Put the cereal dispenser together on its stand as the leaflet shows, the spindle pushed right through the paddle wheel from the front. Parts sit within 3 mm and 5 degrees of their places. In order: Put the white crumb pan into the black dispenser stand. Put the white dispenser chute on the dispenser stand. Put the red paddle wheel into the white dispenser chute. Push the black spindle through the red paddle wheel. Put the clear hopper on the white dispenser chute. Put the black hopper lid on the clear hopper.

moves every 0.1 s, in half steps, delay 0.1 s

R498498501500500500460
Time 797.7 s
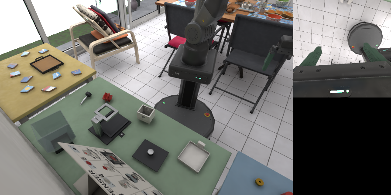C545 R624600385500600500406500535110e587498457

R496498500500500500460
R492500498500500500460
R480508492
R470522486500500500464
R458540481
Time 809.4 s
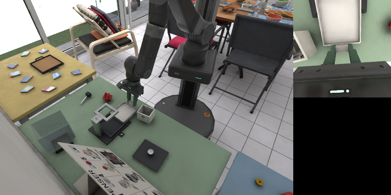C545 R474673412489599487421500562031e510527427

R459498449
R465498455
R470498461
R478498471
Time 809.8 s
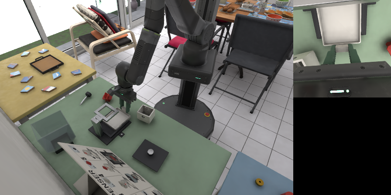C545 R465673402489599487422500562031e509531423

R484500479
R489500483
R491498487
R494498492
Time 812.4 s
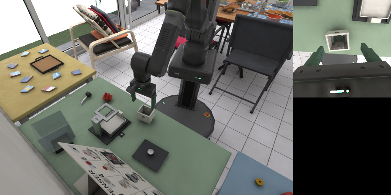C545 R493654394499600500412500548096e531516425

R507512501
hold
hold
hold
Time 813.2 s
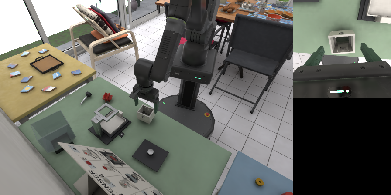C545 R495660393500600500412500547096e531520421

R501538502
R501530502
R501522502
R501518502
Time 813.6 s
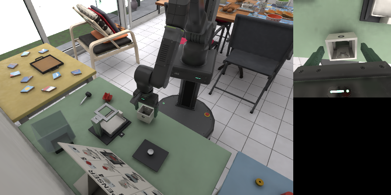C545 R495668393500600500412500547096e528525416

R500510500
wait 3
R503498501500500500460
R501498502500500500460
R501498502500500500460
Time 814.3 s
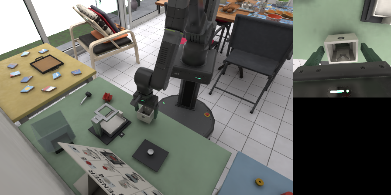C545 R495670393500600500412500547096e527527414

hold
R503500501500500500460
R503500501500500500460
R501500502500500500490
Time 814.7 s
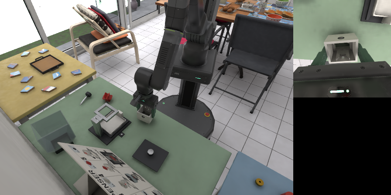C545 R495670393500600500412500547071e527527414

R501500502500500500490
R501494502500500500490
R501484502
R499466503
R494450506
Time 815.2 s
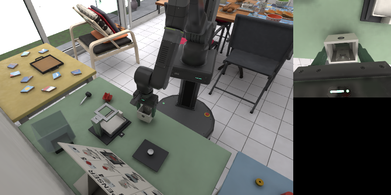C545 R495668393500600500412500547071e527526415

R484434508500502500500
R472422511500506500500
R459414508500508500500
R446412504500510500500
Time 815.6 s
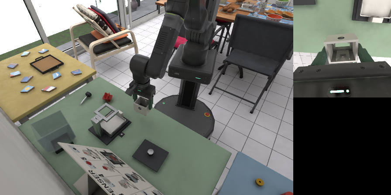C545 R490653395500600500413500550071e530518424

R432416495500512500500
R423424487501512502500
R415438480501510502500
R410452471500510500500
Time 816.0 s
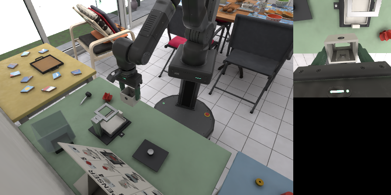C545 R475636393500600500417500556071e529513432

R409470465500510500500
R415488464498508501500
R429502465498506501500
R446512470
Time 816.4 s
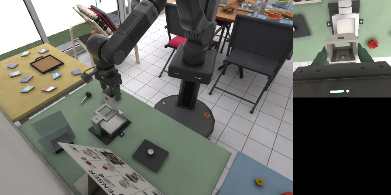C545 R456632385501600500421501562071e520519430

R464518478
R481520490
R494514497
hold
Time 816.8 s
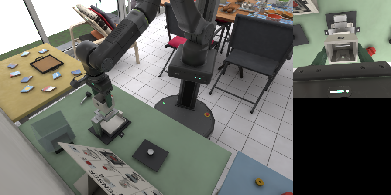C545 R449636381501600500422501562071e513526425

hold
hold
R503506501
R503512501501500502500
R503516501
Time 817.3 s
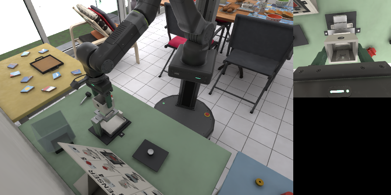C545 R449637381500600500422501562071e513527425

R504516500
R504514503
R503512501
R501512502
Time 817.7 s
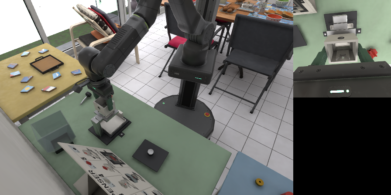C545 R449641381500600500422500562071e512528424

R503514501
R503514501
R503512501
hold
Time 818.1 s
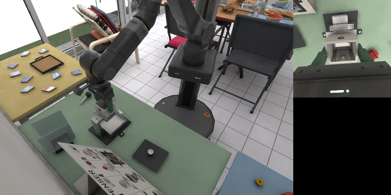C545 R449644381500600500422500562071e511530423

hold
R501500502500500500515
hold
hold
hold
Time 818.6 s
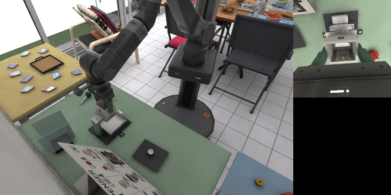C545 R449645381500600500422500562071e511530422

hold
hold
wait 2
R503484501
R503470501
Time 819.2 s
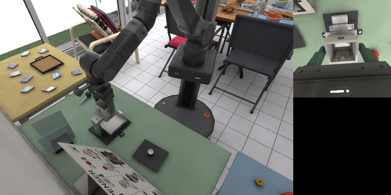C545 R449645381500600500422500562086e511530422

R503454501
R502446504
R502446517500498500500
R503456535500496500500
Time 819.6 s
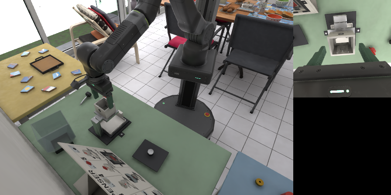C545 R449635381500600500422500562086e513526425

R501474561500488500500
R497492583500476500500
R493514601500466500500
R486534607500460500500
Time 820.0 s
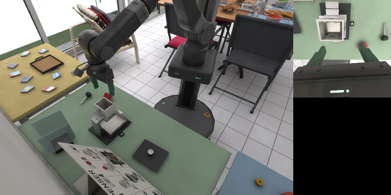C545 R448631396500600500414500552086e515520433

R481552605501458502500
R477562598501458502500
R476570587502460499500
R476574574500464500500
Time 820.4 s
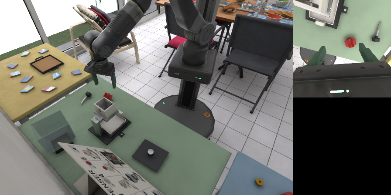C545 R444643417500600500403500523086e509520440

R479568554501474502500
R484556538501486502500
R489542522
R495528512
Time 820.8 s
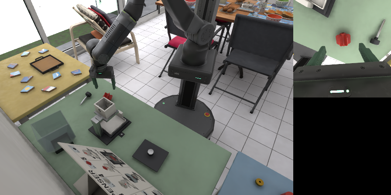C545 R439657428500600500400500507086e499527442

R500514504
hold
hold
hold
R502506499500500500468
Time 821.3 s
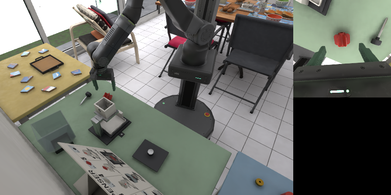C545 R438660429500600500400500507086e496530442

R502516499
R502528499
R502534499
R503532501
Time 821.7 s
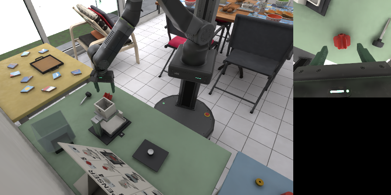C545 R438664428500600500400500507066e495532441

R501526502
R501520502
R503516501
hold
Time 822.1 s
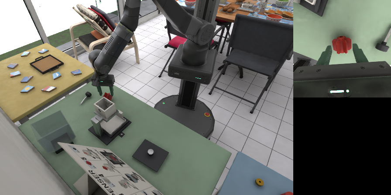C545 R438670428500600500400500507054e492536439

R503502501
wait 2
R503498501500500500460
R503498501500500500460
R503498501500500500460
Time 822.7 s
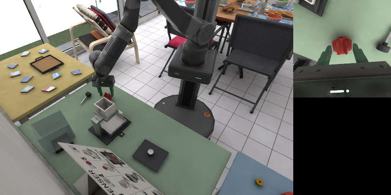C545 R438671428500600500400500507054e491537439

hold
R501498502500500500462
hold
R503496501
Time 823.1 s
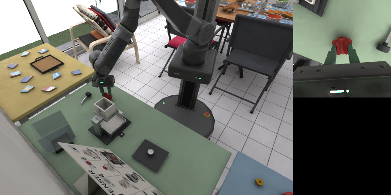C545 R438671428500600500400500507028e491537439

R503486501
R503474501
R506458499
R513444495
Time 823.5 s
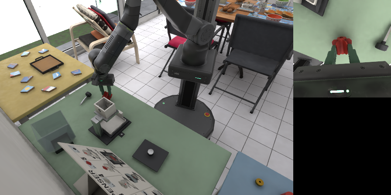C545 R439668428500600500400500507028e492535440

R522428486
R532416479
R540408470500506500500
R542406460500516500500
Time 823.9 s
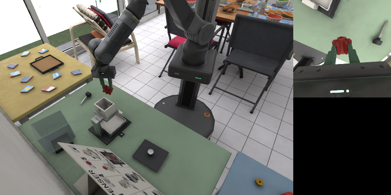C545 R444652425500600500400500508028e501525442

R540408452500526500500
R535412443500532500500
R530418432499536498500
R523424424499538498500
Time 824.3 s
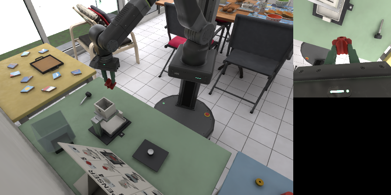C545 R451633414500600500404500527028e515515442

R513434414500538500500
R503448408500536500500
R493470409500532500500
R485490415497526499500
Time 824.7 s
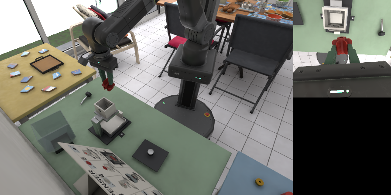C545 R453620395500600501415500552028e521514438

R482510432497518499500
R485524454498510501500
R491528475
R497522490500502500500
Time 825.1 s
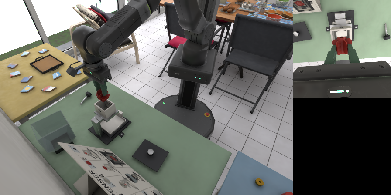C545 R449624382500600500421500562028e517521429

R500510500
hold
hold
R503498501
R503500501
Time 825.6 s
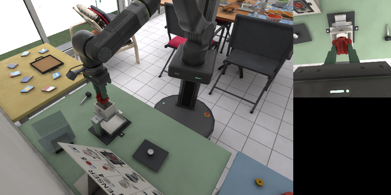C545 R449626381501600500422501562028e516523428

R503508501499500503500
R503518501
R503524501
R503526501
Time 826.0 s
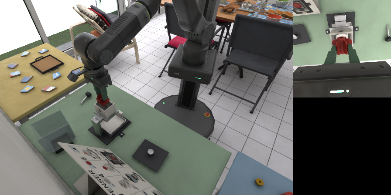C545 R449629381500600500422500562028e516523427

R503522501
R504520503
R503518501
R501518502
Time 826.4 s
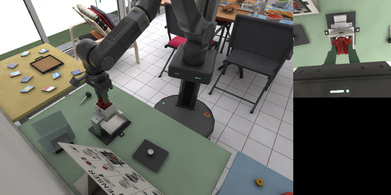C545 R449634381500600500422500562028e514525426

R501516502
R503516501
R503516501
R503516501
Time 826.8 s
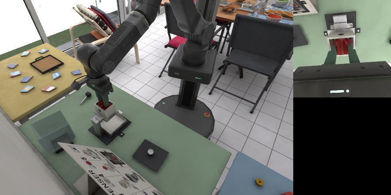C545 R449638381500600500422500562028e513527425

hold
hold
R503500501500500500511
hold
hold
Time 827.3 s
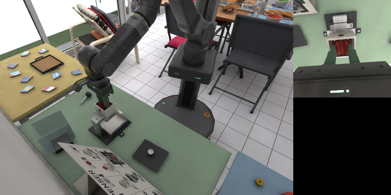C545 R449639381500600500422500562028e512528424

hold
hold
hold
hold
